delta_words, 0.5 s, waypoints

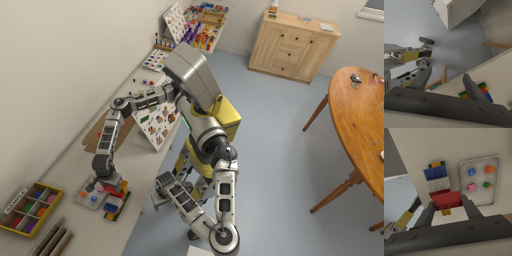R -281 973 477, 0 100 1, -96 0 28, 62. L -22 946 395, 0 100 0, -88 0 -47, 74. Base. Camera 1892, 7 74 67, 100 -10 0

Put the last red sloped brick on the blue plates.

R right 3 down 20 near 67 tipaway 0 close 10 L right 0 tipaway 0 B500500500
